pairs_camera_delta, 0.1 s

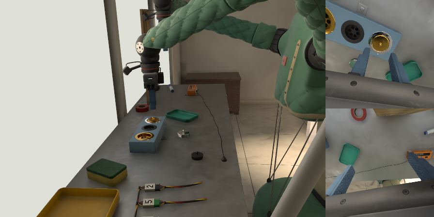R 11 -278 1246, 6 95 32, 0 -32 95, 110. L -35 -16 1013, 6 95 32, 0 -32 95, 40. Camera 407, -6 -95 -32

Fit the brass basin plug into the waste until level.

R: position x=+0 y=+0 z=+0 rotation rx=-0.1 ry=+0.0 rz=+0.1 | L: position x=-3 y=+3 z=+5 rotation rx=+0.2 ry=-0.1 rz=+0.3
